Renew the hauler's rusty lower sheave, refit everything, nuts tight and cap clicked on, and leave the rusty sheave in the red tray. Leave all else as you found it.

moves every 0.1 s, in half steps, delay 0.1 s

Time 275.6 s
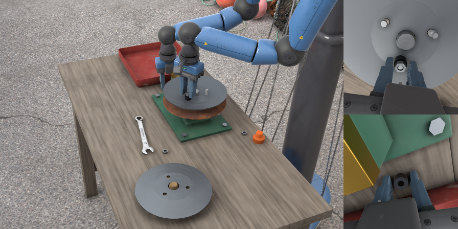C536 R496747641501600500402501480034e571667657 L514716579501600500568499426027e592663563

L500498500500524500500
hold
hold
hold
L500500500500490500500
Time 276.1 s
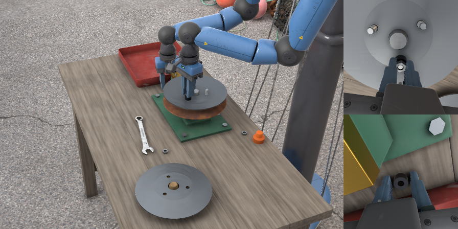C536 R496747641501600500402501480034e571667657 L514716579501600500559499420016e592663563

L500500500500450500500
L500500500500408500500
L500500500500390500500
L500500500500388500500
L500500500500386500500
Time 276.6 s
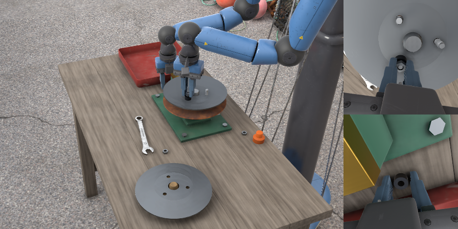C536 R496747641501600500402501480034e571667657 L514715579500600500599500487016e592663563

L500500500500386500500
L500500500500386500500
L500500500500386500500
L500500500498386499500
L500500500498386499500
